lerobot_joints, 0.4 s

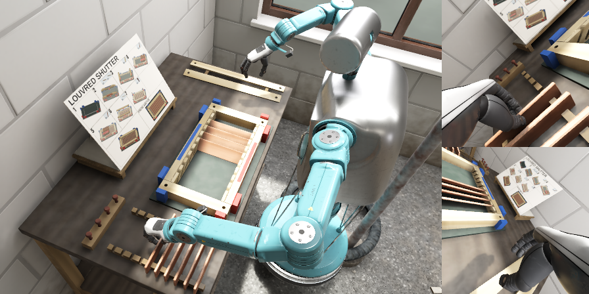R joints 115 76 -105 134 71 -54 35, 442 -241 122, 0 0 -100, 86 50 0, 49, tips 15 14 124, 21 79 126, 4 79 125. L joints 80 93 -86 94 91 -36 0, 473 553 42, 0 -1 -100, -100 1 0, 4, tips 15 -36 125, 21 -55 126, 4 -56 126. Torso joints 231. Base. Camera 192 948 1040, 19 -62 -76, -93 -36 7
{"right_j1.pos": 114.6, "right_j2.pos": 76.1, "right_j3.pos": -105.0, "right_j4.pos": 134.5, "right_j5.pos": 70.9, "right_j6.pos": -54.3, "right_j7.pos": 34.8, "right_grip.pos": 51, "right_thumb_x.pos": 15.4, "right_thumb_y.pos": 14.5, "right_thumb_z.pos": 124.2, "right_index_x.pos": 21.3, "right_index_y.pos": 78.7, "right_index_z.pos": 125.7, "right_middle_x.pos": 4.4, "right_middle_y.pos": 78.9, "right_middle_z.pos": 125.4, "left_j1.pos": 80.4, "left_j2.pos": 93.2, "left_j3.pos": -85.8, "left_j4.pos": 93.6, "left_j5.pos": 90.6, "left_j6.pos": -36.3, "left_j7.pos": -0.1, "left_grip.pos": 4, "left_thumb_x.pos": 15.3, "left_thumb_y.pos": -36.4, "left_thumb_z.pos": 125.3, "left_index_x.pos": 21.2, "left_index_y.pos": -55.4, "left_index_z.pos": 126.1, "left_middle_x.pos": 3.9, "left_middle_y.pos": -55.6, "left_middle_z.pos": 126.1, "t1.pos": 231.0, "forward.pos": 0.0, "left.pos": 0.0, "turn_left.pos": 0.0}

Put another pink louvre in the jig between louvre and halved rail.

{"right_j1.pos": 114.6, "right_j2.pos": 76.1, "right_j3.pos": -105.0, "right_j4.pos": 134.5, "right_j5.pos": 70.9, "right_j6.pos": -54.3, "right_j7.pos": 34.7, "right_grip.pos": 52, "right_thumb_x.pos": 15.5, "right_thumb_y.pos": 14.1, "right_thumb_z.pos": 124.2, "right_index_x.pos": 21.3, "right_index_y.pos": 78.2, "right_index_z.pos": 125.7, "right_middle_x.pos": 4.4, "right_middle_y.pos": 78.5, "right_middle_z.pos": 125.3, "left_j1.pos": 81.3, "left_j2.pos": 93.9, "left_j3.pos": -84.4, "left_j4.pos": 94.3, "left_j5.pos": 90.6, "left_j6.pos": -38.5, "left_j7.pos": 0.1, "left_grip.pos": 0, "left_thumb_x.pos": 17.1, "left_thumb_y.pos": -53.9, "left_thumb_z.pos": 118.1, "left_index_x.pos": 20.3, "left_index_y.pos": -46.9, "left_index_z.pos": 122.0, "left_middle_x.pos": 3.9, "left_middle_y.pos": -50.7, "left_middle_z.pos": 122.6, "t1.pos": 231.0, "forward.pos": 0.1, "left.pos": 0.0, "turn_left.pos": 0.0}
